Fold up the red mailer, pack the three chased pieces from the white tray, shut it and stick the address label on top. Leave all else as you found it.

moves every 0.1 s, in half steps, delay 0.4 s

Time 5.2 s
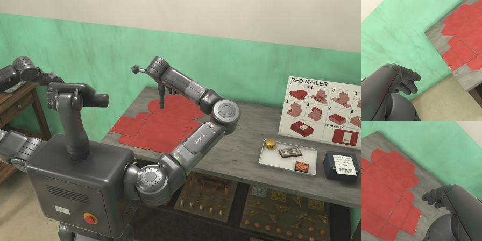C537 R486692545500600500531500595096t515488623i521606624m504606625r487607622l472604602e539667475 L370692547500600500469500405085t515512623i518395624m504429617r488424620l473410608e302662477

Lr501500496l501500498
Rm500497500 Lm500500499r500500498l501500498
Ri498500500m500480498r500487501l500497502 Ll500499497
Ri496500500m501453483r500460494l502476507 Ll500499497
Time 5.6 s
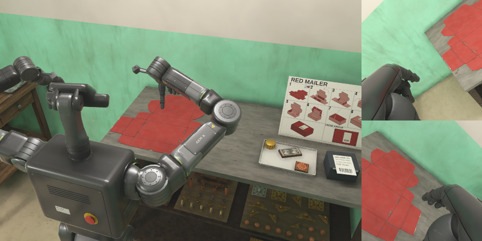C537 R486692545500600500531500595096t515488623i521606624m504606625r487607622l472604602e539667475 L371692547500600500469500405072t515512623i516395624m506456576r490460569l478462563e302661477

Ri495500500m502444459r502439468l506444494
Rm502460454r503449451l507439465
Ri498500500m501484467r502475452l504461454
Rm501497486r501495473l502490464
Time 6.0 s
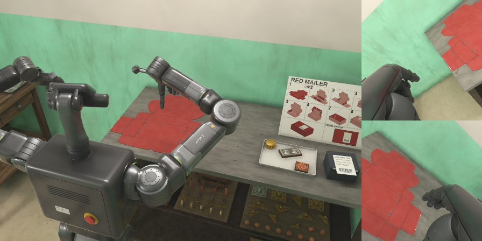C537 R486692545500600500531500595096t515488623i520606624m504594625r487599622l472602603e539667475 L371692547500600500469500405072t515512623i516395624m506456574r490460566l479461560e302661477

Rl500500488
Rl501500498
Rl501500498 L502498501
Rl500501497 L498498506500498496500
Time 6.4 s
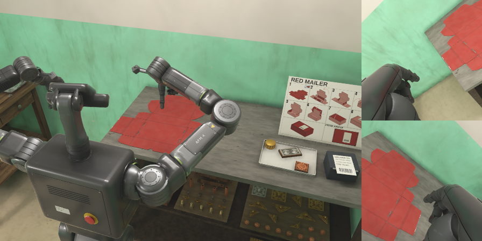C537 R486692545500600500531500595071t515488623i516604624m506544577r490540571l478538569e539667475 L371692547500600500469500405072t515512623i516395624m506456574r490460566l479461560e302661477

Rl500501497 L489500515499496491500
L480504527499494487500e491532505
L471508538498492484500e491540507
L468514547498490480500e490556513
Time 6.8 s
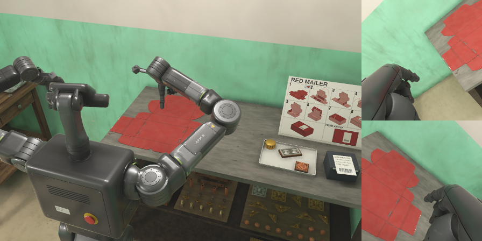C537 R486692545500600500531500595072t515488623i516605624m506544575r490540566l479538562e539667475 L371692547501600500469500405072t515512623i516395624m506456574r490460566l479461560e302661477

L466526555497490477500e492566518
L465538564495490474500e496574524
L471552570494490474500e503580534
L482564575493492475500e513582547
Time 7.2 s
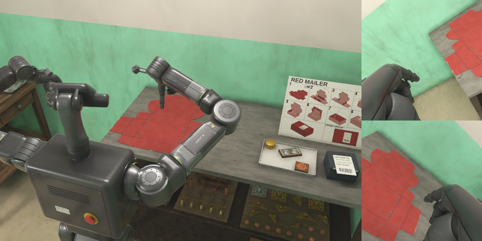C537 R486692545500600500531500595072t515488623i516605624m506544575r490540566l478539560e539666475 L366693554512599499474502403072t515512623i516395624m506456574r490460566l479461560e300668478

L496582578489494478500e524582553
L516594582489496480500e537580563
L538602581489500485500e549574570
L561606577489504489500e560564575
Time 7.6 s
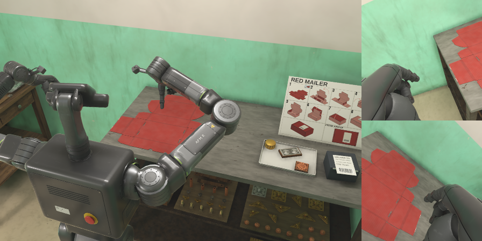C537 R486692545500600500531500595072t515488623i516605624m506544575r490540566l478539560e539667475 L359703569531595496481502402072t515512623i516395624m506456574r490460566l479461560e300684484

L582604573490508494500e571552579
L601596565491512501500e581536581
L613586557494516508500e591522583
L616572550498518514500e596508576
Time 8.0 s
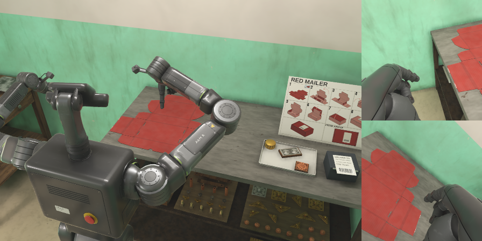C537 R486692545500600500531500595072t515488623i516605624m506544575r490540566l478539560e539666475 L365724587545589487482495402072t515512623i516394624m506456574r490460566l479461560e308702497

L616556544501518518500e600496572
L610540539506518522500e601484565
L598524534509518525500e598474556
L584508532513518527500e594468545
